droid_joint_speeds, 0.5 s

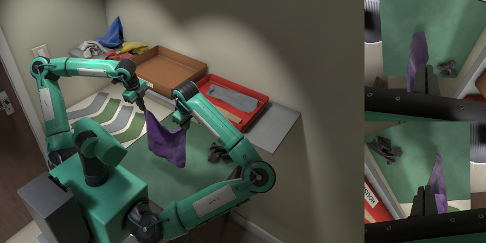R joints 126 36 -76 108 -61 103 -6, 438 -111 1194, 21 10 -97, -98 8 -20, 2. L joints 152 41 -110 113 -47 82 -23, 434 137 1175, 20 -16 -97, 98 3 20, 2. Torso joints 494. Base. Camera -263 -590 1960, 61 44 -66, 60 -80 3

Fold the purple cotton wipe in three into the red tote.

[-0.03, 0.03, 0.02, 0.02, 0.00, 0.01, -0.12, 1.00, 0.03, -0.09, 0.02, -0.08, 0.01, 0.09, 0.00, 1.00, 0.000, 0.000, 0.000, 0.000]
